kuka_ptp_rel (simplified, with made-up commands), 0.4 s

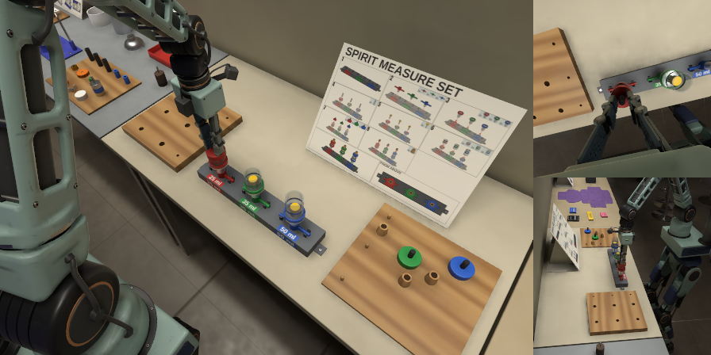R joints -17 25 4 111 -3 43 31, 455 153 999, 1 -1 -100, -13 -99 0, 24. Torso joints 422. Base. Camera 72 -305 1587, 48 39 -78, 56 -83 -6

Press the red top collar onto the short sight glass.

PTP_REL {A1 0.05, A2 -1.02, A3 0.07, A4 -0.24, A5 0.12, A6 1.22, A7 -0.10}
GRIP(23.5)
